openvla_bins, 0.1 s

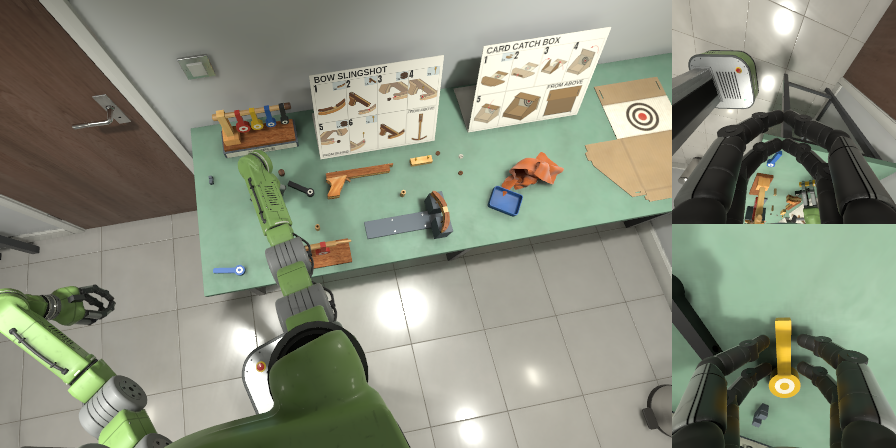R -224 -87 1261, 0 28 96, -72 67 -20, 30, tips 18 -23 146, 18 23 147, -18 23 147, -18 -23 147. L -639 221 1016, 24 15 96, -46 -85 25, 0, tips 19 6 146, 18 -7 146, -18 -8 146, -18 5 146. Base. Camera 2052, 0 -28 -96

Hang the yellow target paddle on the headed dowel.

128 128 128 128 128 128 48 128 131 128 128 123 128 128 123 128 128 132 128 128 128 128 128 128 128 0 128 128 128 128 128 128 128 128 128 128 128 128 128 128 128
